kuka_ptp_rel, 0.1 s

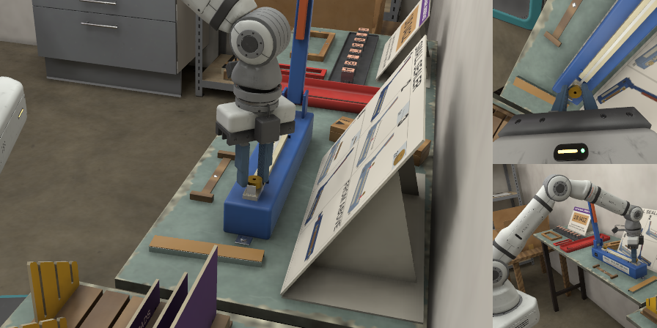R joints 29 44 79 0 58 -142, 616 -304 87, -1 1 -100, 92 39 0, 26. Torso joints 443. Base. Camera 506 -1198 592, 10 88 -47, 100 -9 4

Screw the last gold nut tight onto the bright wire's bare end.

PTP_REL {A1 0.00, A2 0.25, A3 -0.54, A4 0.11, A5 0.41, A6 12.97}
GRIP(19.9)
